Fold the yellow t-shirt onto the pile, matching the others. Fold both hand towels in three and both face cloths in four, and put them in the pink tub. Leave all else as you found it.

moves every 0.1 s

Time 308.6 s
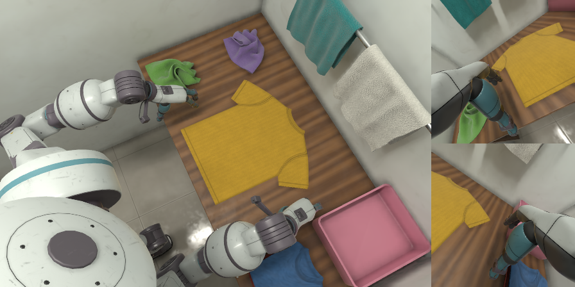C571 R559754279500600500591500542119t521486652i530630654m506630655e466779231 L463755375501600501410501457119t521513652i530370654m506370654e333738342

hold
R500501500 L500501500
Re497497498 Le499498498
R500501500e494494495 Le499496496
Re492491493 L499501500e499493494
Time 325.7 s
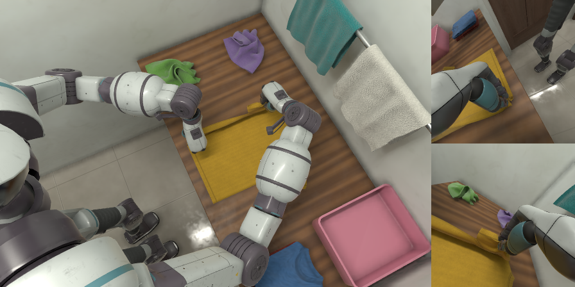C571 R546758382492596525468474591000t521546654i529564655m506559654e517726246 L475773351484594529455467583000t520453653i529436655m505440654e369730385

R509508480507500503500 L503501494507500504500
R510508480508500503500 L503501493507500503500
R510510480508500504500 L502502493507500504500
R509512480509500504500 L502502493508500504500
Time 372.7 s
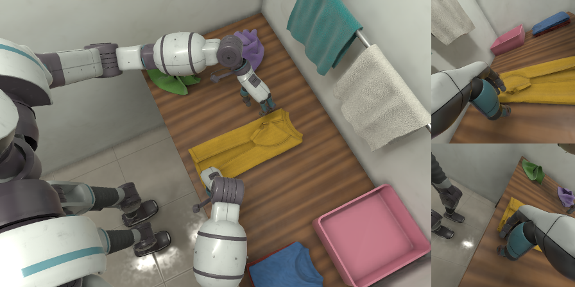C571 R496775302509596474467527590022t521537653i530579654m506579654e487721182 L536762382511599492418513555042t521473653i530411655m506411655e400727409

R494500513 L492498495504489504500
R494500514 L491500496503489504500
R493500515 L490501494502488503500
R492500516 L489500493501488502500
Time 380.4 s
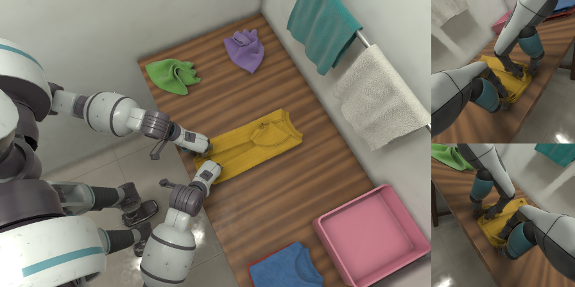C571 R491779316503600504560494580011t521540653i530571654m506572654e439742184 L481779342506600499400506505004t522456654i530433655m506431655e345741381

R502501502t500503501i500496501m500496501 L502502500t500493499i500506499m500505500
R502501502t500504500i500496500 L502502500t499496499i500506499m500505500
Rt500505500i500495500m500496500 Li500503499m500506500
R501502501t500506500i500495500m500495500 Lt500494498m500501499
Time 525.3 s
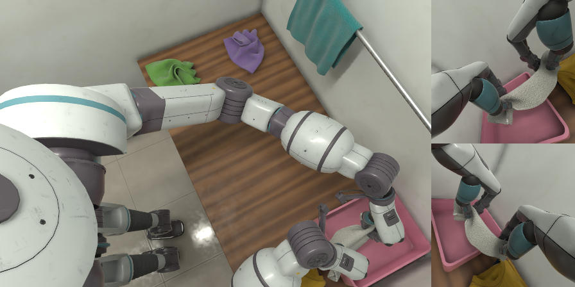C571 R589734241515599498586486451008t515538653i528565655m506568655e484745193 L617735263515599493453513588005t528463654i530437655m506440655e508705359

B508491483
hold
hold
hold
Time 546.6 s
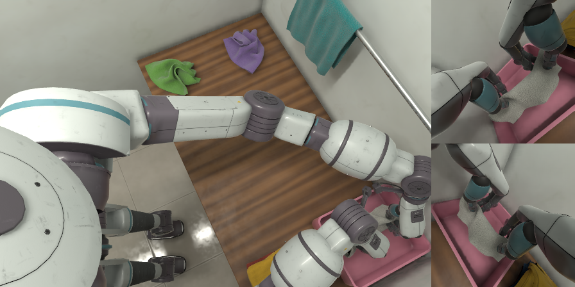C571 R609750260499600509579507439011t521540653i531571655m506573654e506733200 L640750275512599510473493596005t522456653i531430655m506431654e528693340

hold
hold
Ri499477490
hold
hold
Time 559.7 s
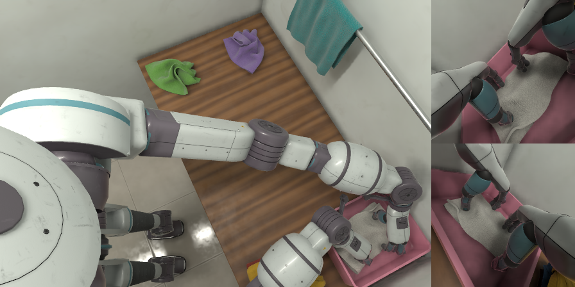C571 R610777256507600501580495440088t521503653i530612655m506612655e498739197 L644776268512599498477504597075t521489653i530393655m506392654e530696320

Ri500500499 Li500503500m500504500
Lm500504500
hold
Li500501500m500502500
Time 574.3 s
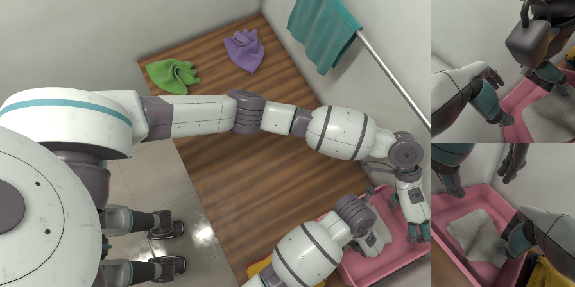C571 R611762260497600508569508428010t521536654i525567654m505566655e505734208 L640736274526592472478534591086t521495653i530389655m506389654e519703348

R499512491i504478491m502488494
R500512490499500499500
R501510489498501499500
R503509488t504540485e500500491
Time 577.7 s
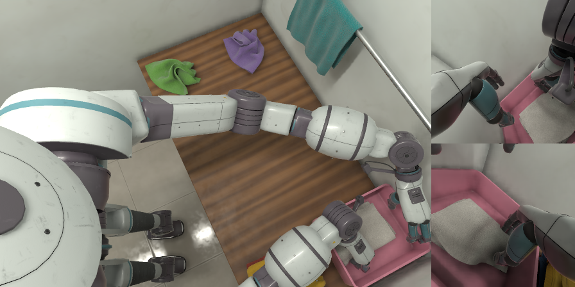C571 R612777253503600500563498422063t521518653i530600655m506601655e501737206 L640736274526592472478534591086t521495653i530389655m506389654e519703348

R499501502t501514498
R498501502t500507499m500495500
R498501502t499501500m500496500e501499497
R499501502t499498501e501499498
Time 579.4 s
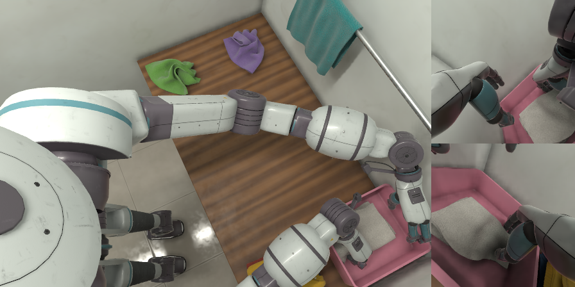C571 R610777255502600500563498422050t522525654i530595655m506596655e501737206 L640736274526592472478534591086t521495653i530389655m506389654e519703348

R498501503t500477500i500518500m500517500
R499500503i500512500
R499500503500501500500
R499500503
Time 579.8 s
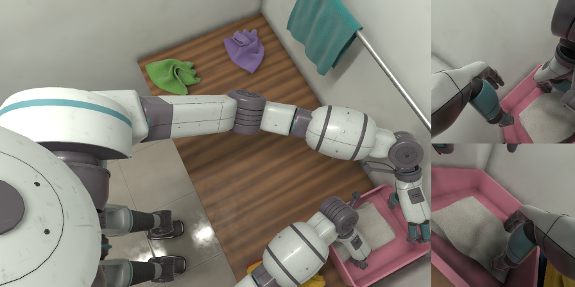C571 R610777256502600500563498422089t521503654i530613655m506613655e500737207 L640736274526592472478534591086t521495653i530389655m506389654e519703348

R499501503500501500500
R499500503i500501500
R498500503t500504500i500498500m500498500
R498500503500501500500t500509500i500495500m500497499
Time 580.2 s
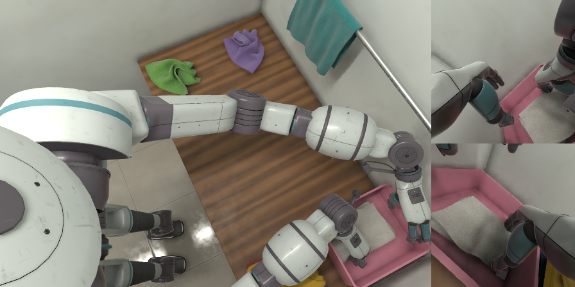C571 R609777257503600500562498422090t521503654i530613655m506613655e500737208 L640736274526592472478534591086t521495653i530389655m506389654e519703348

Rt500512500i500493500m500496499
R499500502i500494500m500496500
R499500503t500504500i500496500m500495500
R498500503500501500500i500497500m500495501
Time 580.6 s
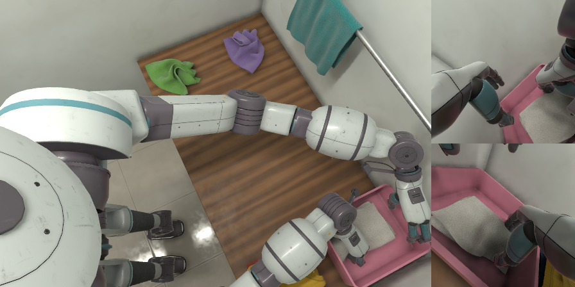C571 R609777258503600500561498421072t522514654i530606655m506608654e500737209 L640736274526592472478534591086t521495653i530389655m506389654e519703348

R499500503m500496500
Rm500497500
Ri500499500
Rt500499500m500498500
hold
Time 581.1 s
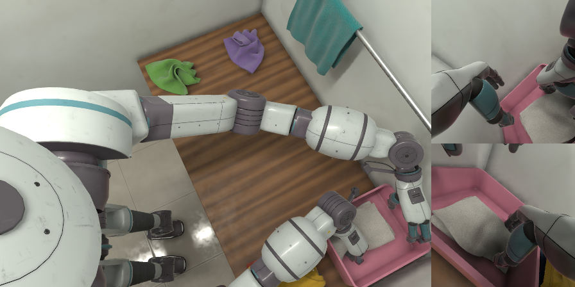C571 R608777259503600499561498420069t522514654i530604655m506603654e500737210 L640736274526592472478534591086t521495653i530389655m506389654e519703348

hold
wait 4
R500492498
R501483497
R502478496499498499500t500497499i500501499m500503500
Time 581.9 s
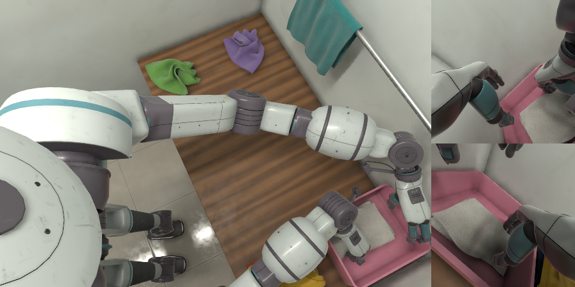C571 R608774259503600500561498420069t522513654i530604655m506602654e501737210 L640736274526592472478534591086t521495653i530389655m506389654e519703348

R501480497499496499500t500494499i500505499m500506500
R500480497498494498500t500491500i500508500m500510500e504498486
R500479497498492497500t500492500i500508500m500508500
R500479497498491497500
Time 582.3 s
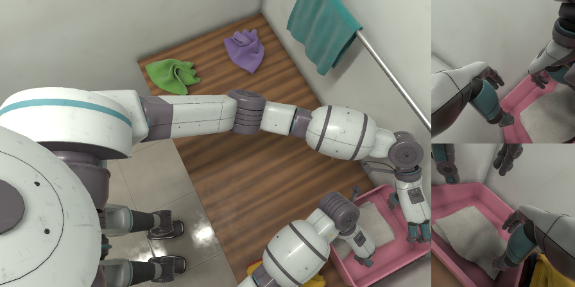C571 R609765257506600497567494426086t521505653i530611655m506611654e502736204 L640736274526592472478534591086t521495653i530389655m506389654e519703348

R500481497498491497500i500502500m500502500
R499482498498492497500
R499484497498492498500
R498486498498492498500
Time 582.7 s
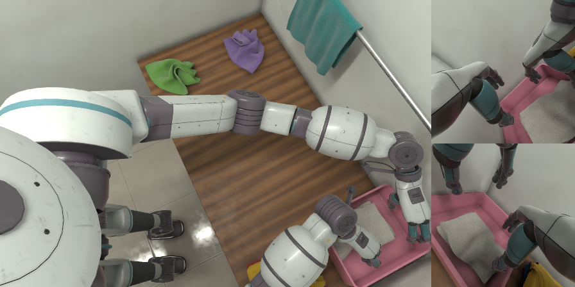C571 R609757256511599495575489435090t521503653i530613654m506613654e502736198 L640736274526592472478534591086t521495653i530389655m506389654e519703348

R498488498498493498500
R499493499
R500498500500499499500
hold
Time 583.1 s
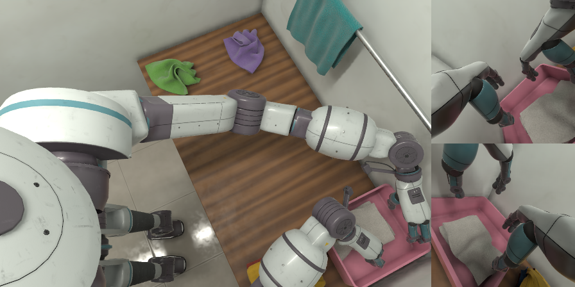C571 R608754255514599494579486440090t521503653i530613654m506613654e502736195 L640736274526592472478534591086t521495653i530389655m506389654e519703348

hold
hold
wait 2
R501500499
hold
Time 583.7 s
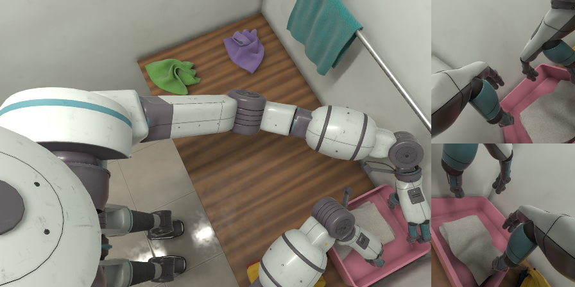C571 R608754255514599494579486440090t521503653i530613654m506613654e502736195 L640736274526592472478534591086t521495653i530389655m506389654e519703348

hold
hold
R500503500500499501500t500505500i500496500m500496500 L499508500502500501500t500497500i500502500m500504500
R501506500501499502500t500508500i500493500m500493500 L499517500504500502500t500494500i500506500m500505500
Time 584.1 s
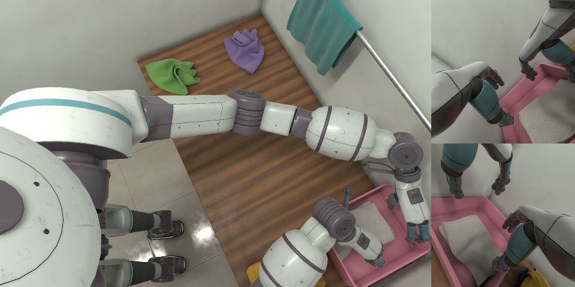C571 R609755255513599494579486441086t521505653i530611654m506611654e502736195 L640738274525593474477532592083t521494653i530390655m506391654e519703348

R501508500501499503500t500511500i500490500m500490500 L499522500505499502500t500490500i500509500m500505500
R502508500501499503500t500511500i500489500m500489500 L499522500505499502500t500496500i500504500m500505500
R502508499501499503500t500504500i500495500m500495500 L498522500505499503500t500497500i500504500m500505500
R501509499501499503500t500503500i500495500m500495500e502498498 L498524500505498503500i500501500m500501500
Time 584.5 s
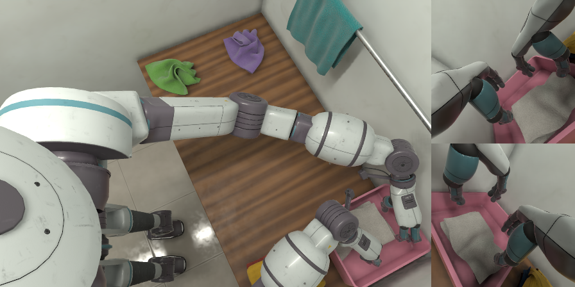C571 R609758255508600496581491442065t522515653i530601655m506601654e502736196 L639748274521596481475525594070t522487653i530397655m506397654e519703346

R501509499501499503500i500498500m500499500 L498525500506498503500t500489499i500508499m500503499
R502508499501499503500t500511499i500492499m500496499 L498526499506499503500t500499500i500502500m500502500
R502508500501499503500t500501500i500499500m500499500 L498527498506499503500t500495500i500504500m500503500
R501507500501499503500t500505500i500496500m500497500 L499527499506498503500t500504500i500498500m500500501
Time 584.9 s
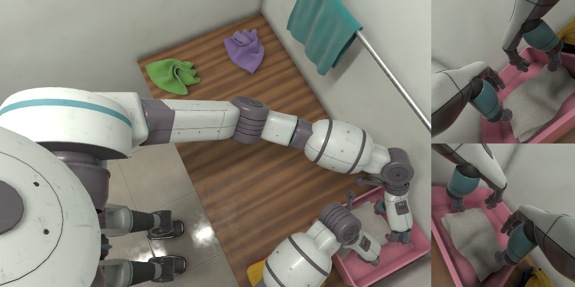C571 R609762255504600497582495443056t522521653i530596654m506598654e502735195 L638760274517598489472516595062t521483653i530401655m506399654e520704342

R501504499t500496501i500503501m500501501 L499525499505498503500i500498500
L499524498505498503500
Rt500497500 L498523498505499503500t500501500i500499500
L499522499504499503500
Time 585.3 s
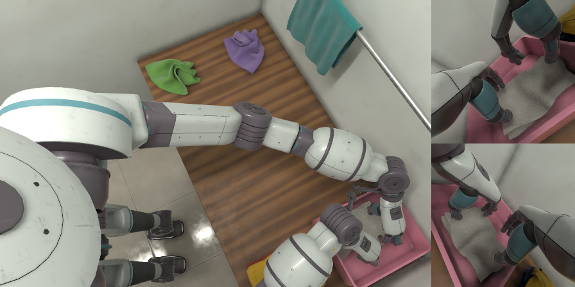C571 R610763255503600498582496443060t521518653i530598655m506598655e502735195 L638770274513599496469508595066t521485653i530399655m506398655e521704338

L499521499504499503500e505497491
L499519498504498503500
L500511499
L500504500
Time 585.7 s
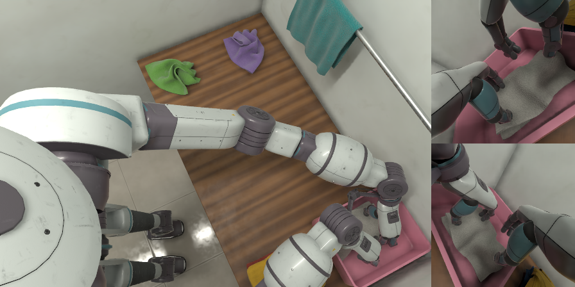C571 R610763255503600498582496443060t521518653i530598655m506598655e503736195 L637776273509600500467503594066t521485653i530399655m506398655e523703334

L502501502
L504502503
L507502503500499499500
L508502503m499501500
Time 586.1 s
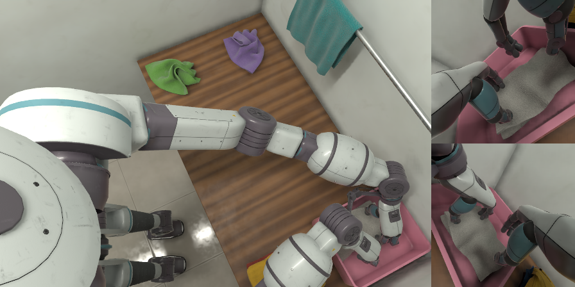C571 R610763255503600498582496443060t521518653i530598655m506598655e502736195 L639776274510600500467503594066t522485653i530399655m506398655e524703333

L508501503501499499500
L508501503501499498500
L508502503
L508501504500499499500
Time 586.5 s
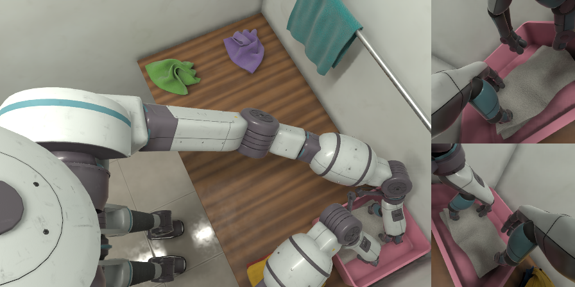C571 R609763255503600498582496443060t521518653i530598655m506598655e502736195 L642776275511599501466503594066t522485653i530399655m505399655e525701331

L508501504500499499500
L507502503501499499500m500500499
Lt499500500m501500499
hold
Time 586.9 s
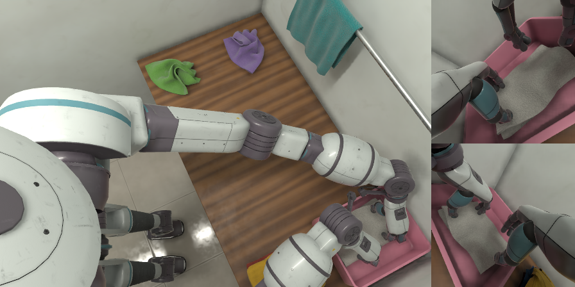C571 R610763255503600498582496443060t521518653i530598655m506598655e502736195 L644776276512599502464502593066t521485653i530399655m506399654e527700329

Li500499500
hold
Rt500502500i500498500m500498500 Lm500499500
R501504500t500501500i500499500m500499500 Lm500499501
R502509499501501500500t500509499i500494499m500497499
R502512499t500501500i500498500m500498500
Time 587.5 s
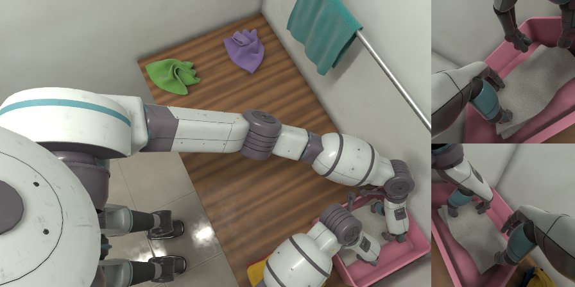C571 R610764255503600498582497443056t522520653i530596655m506597655e502736196 L644776276512599502464502593066t521485653i530399654m506398654e527700329

R502512499502501499500i500499500m500499500
R501512499t501510499i500493499m500496499 Lm500501500
R501513498t500501500i500499500m500499500
R501513498501500499500t500504500i500496500m500498500
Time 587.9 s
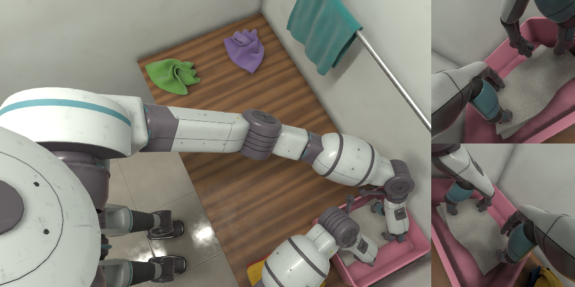C571 R610769254504600500581497442046t522526653i530591654m506594654e500737196 L644776276512599502464502593066t521485653i530399654m506399655e527700329

R501513499t499496501i500503501 Lm499500500
R501513499i500502500 Li500500501
R501512499
R500512500
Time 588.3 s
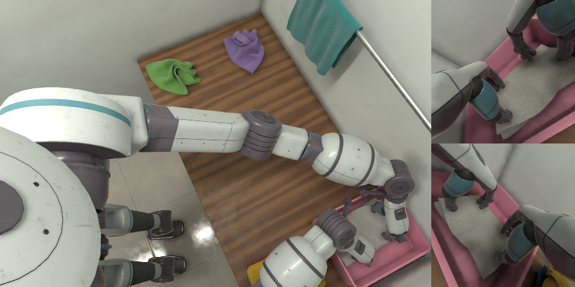C571 R611775254504600501581497442049t521524653i530593655m506593654e499738195 L644776276512599502464502593066t521485653i530399655m505399655e527700329

R500511500t500499500e499500498
R500508500500501500500
Rt501498500 Lt500501501i500500499
R500507500500500500500 Lm501500500
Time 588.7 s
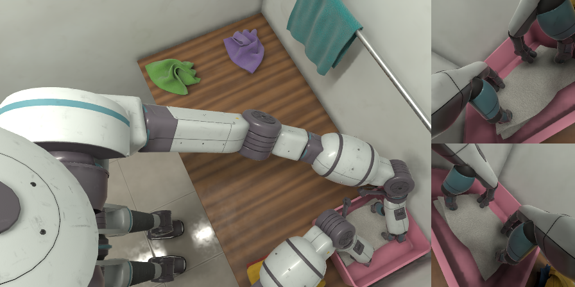C571 R611776254504600501581497441049t521524653i530593655m506593654e499738195 L644776276512599502464503593066t521485653i530399655m505399655e527700329

Rt501498500
Rt501498500m500501500 Lt501500500
Rt501497500 L501501501i500502500m500502500
R500505500500500500500 L501497501t501497499i500505500m500505500
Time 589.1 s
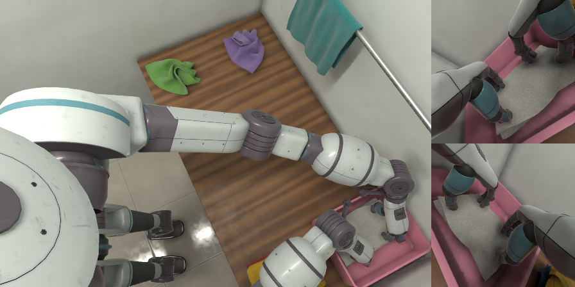C571 R611776254504600502581498442049t521523652i530593655m506593654e499738195 L644776276512599502464502593065t521485654i530399654m506400655e527700329

R500505499500500501500t501497501 L501494500t501496499
R500504499500500502500 L502493500t501496500i500505500m500505500
R500504500501500502500t501497501m499501501 L501494499t500496500i500504500m500504500
R500504500t501497501 L501496497499502500500t500496500
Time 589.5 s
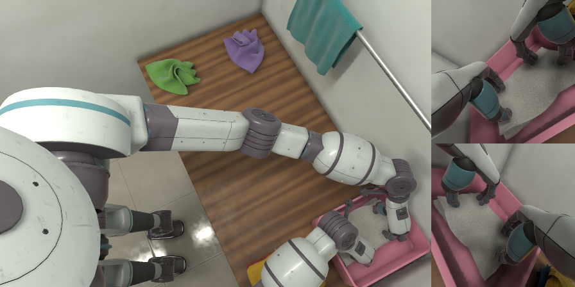C571 R611776254502600503581501442050t521523653i530593655m506593654e499738195 L644773276512599502465503593054t521480653i530406654m506406655e527699330

R500504499500500501500 L499499495499503501500t500495500i500503500
R500504500500500501500 L499499493500504501500t501483498i500511499m500506499
R500504500t501497501 L499500491500504501500t500499500i500501500m500501500
L499500491500504501500i500498500m500499500
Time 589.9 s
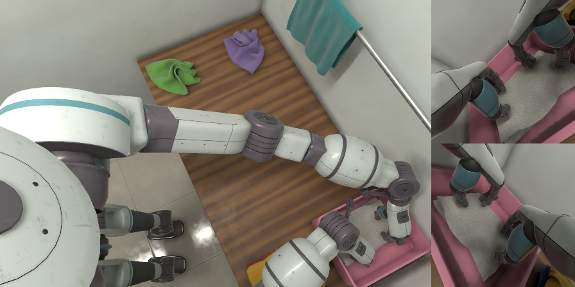C571 R611776254501600504581502442050t521523654i530593654m505593655e499737196 L644773273511599501470503595041t522471653i530411654m506409654e528698328

Ri501500500m500501500 L498501493500503501500
Rm501501500 L499502496500502500500
L500505498i500499500
L501508498
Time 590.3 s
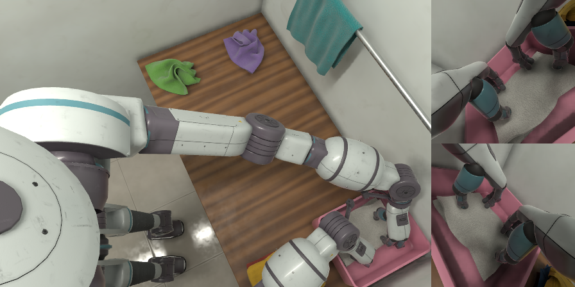C571 R611776254501600504581502442050t522523654i530593654m506593654e499737196 L643774271511599500472503596049t521477653i530407654m506407654e529698325

L501509498
Rm500501501 L500507500
Rt501498500 L500503501
Ri499500501
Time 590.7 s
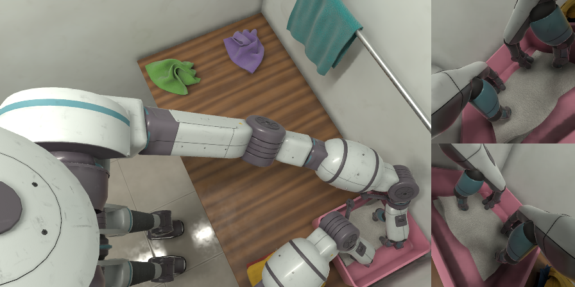C571 R611776254501600504581502442050t522523654i530593654m506593655e499737196 L643776271511599500472503596050t521477653i530407654m506407654e529698324

hold
Rt500501500i499499500m500498500 Lt500498500i500501500m500502500
Rt500505500i500495500m500494500 Lt500495500i500504500m500505500
Ri500493500
Rt500505500m500494500 Lt500495500i500504500m500505500
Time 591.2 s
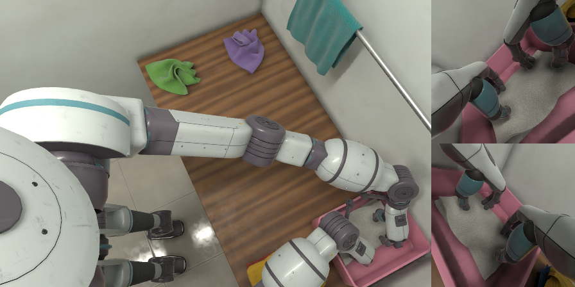C571 R611776254501600504581502442043t521525654i530588655m506588655e499737196 L643776271511599500472503596042t521473653i530410654m506411654e529698324

Rt500505500i500493500m500494500 Lt500496500i500504500m500505500
Rt500505500i500492500m500494500 Lt500496500i500504500m500505500
Rt500506499i500492499m500494499 Lt500496500i500504500m500505500
Rt500506500i500491499m500494500 Lt500496500i500504500m500505500
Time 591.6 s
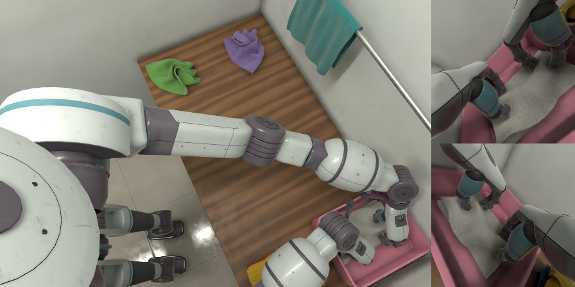C571 R611776254501600504581501442032t521529653i530581655m506582655e499737196 L643776271511599500473503596034t521470653i530414654m506416655e529698324

Rt500506500i500492499m500494500 Lt500495500i500504500m500505500
Rm500495500 Lt500495500i500504500m500505500
Rt500501499i500493499m500494499 Lt500495500i500505500m500505500
Ri500493499m500494499 Lt500495500i500505500m500505500
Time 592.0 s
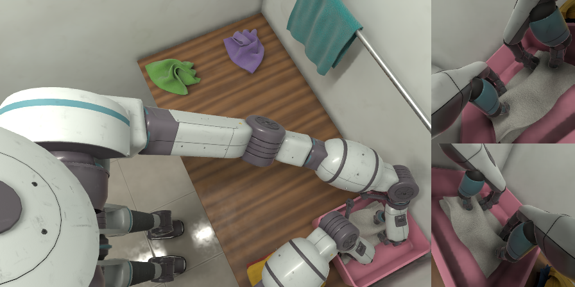C571 R611776254501600504581502442025t521530654i530575655m506576655e499737196 L643776271511599500473503596024t521465654i530419655m506422655e529698324

Rm500494500 Lt500495500i500505500m500506500
Rt500501500i500494500m500495500 Lt500494500i500505500m500506500
Ri500498500m500495500 Lt500494500i500506500m500506500
Rm500494499 Lt500493499i500506499m500507499
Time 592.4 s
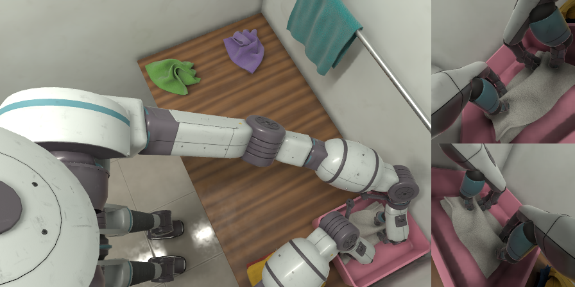C571 R611776254501600504581501442023t521529653i530573656m506571655e499737196 L643776271511599500473503596016t521461654i530423655m506427656e529698324

Rm500494500 Lt500492499i500507500m500507499
Rm500494499 Lt500497499i500506500m500508499
Rm500494499 Li500506500m500502499
Rt500505500i500496499m500498499 Li499509499
